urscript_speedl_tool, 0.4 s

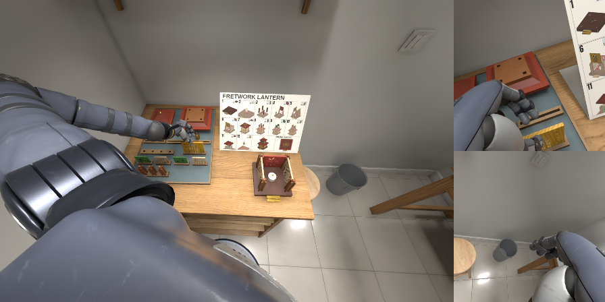R 513 236 154, 0 100 0, 57 0 82, 96, tips 15 -12 123, 21 106 124, 4 106 125, -13 107 122, -28 104 102. L -168 621 492, 38 92 1, 3 0 -100, 22, tips 15 -29 124, 24 -65 125, 6 -65 125, -10 -40 66, -22 -39 60. Base. Head 35 56. Camera 767, 0 83 56, 100 0 0

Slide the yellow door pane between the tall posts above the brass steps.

speedl(in_tool([0.000, 0.000, 0.000, 0.00, 0.00, 0.00]), a=5) # right
rq_move(0) # right
set_thumb([0.000, 0.000, 0.000]) # right
set_index([0.000, 0.000, 0.000]) # right
set_middle([0.000, 0.000, 0.000]) # right
set_ring([0.000, 0.000, 0.000]) # right
set_little([0.000, 0.000, 0.000]) # right
speedl(in_tool([-0.015, -0.003, 0.018, 0.01, 0.00, -0.03]), a=5) # left
rq_move(197) # left
set_thumb([0.000, 0.000, 0.000]) # left
set_index([0.000, 0.000, 0.000]) # left
set_middle([0.000, 0.000, 0.000]) # left
set_ring([0.000, 0.000, 0.000]) # left
set_little([0.000, 0.000, 0.000]) # left
set_base([0.000, 0.000, 0.000])
set_head([0.00, 0.00])
